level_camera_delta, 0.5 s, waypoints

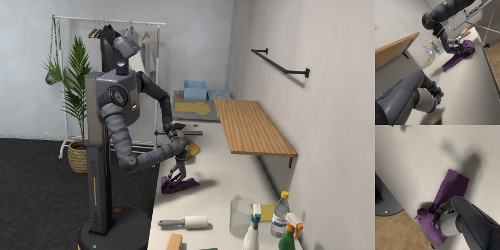R -43 893 1515, -67 71 -23, 67 70 23, 1, tips 17 42 123, 21 58 127, 3 56 125, -13 50 122, -28 51 109. L 1 884 1781, 21 92 -33, -50 39 77, 0, tips 11 -42 122, 21 -48 125, 3 -51 126, -13 -51 122, -27 -53 109. Base. Camera 1042, 2 35 94, 100 -6 0

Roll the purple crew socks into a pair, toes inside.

R504505502496498511499t504537478i498472487m501489495r500499500l500500500 L500500500t500499500i500501500m500502499r500500500 B500500500
